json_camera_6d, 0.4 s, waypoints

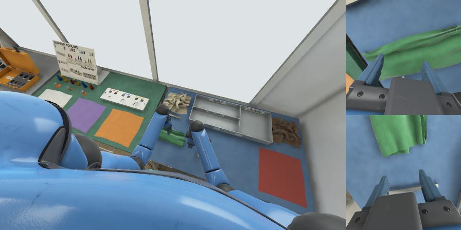R 124 178 873, 0 51 86, 32 -81 48, 66. L -55 92 916, 0 50 86, 66 65 -38, 82. Base. Camera 896, 0 -51 -86
{"right": {"position": [0.124, 0.178, 0.873], "rotation": [-0.947, -0.276, 0.164, 0.321, -0.815, 0.482], "gripper": 0.066}, "left": {"position": [-0.055, 0.092, 0.916], "rotation": [0.752, -0.572, 0.328, 0.660, 0.648, -0.380], "gripper": 0.082}, "base": [0.000, 0.000, 0.000]}

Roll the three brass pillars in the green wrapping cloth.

{"right": {"position": [0.124, 0.190, 0.869], "rotation": [-0.947, -0.276, 0.164, 0.321, -0.814, 0.483], "gripper": 0.066}, "left": {"position": [-0.046, 0.107, 0.910], "rotation": [0.547, -0.722, 0.424, 0.837, 0.470, -0.280], "gripper": 0.090}, "base": [0.000, 0.000, 0.000]}
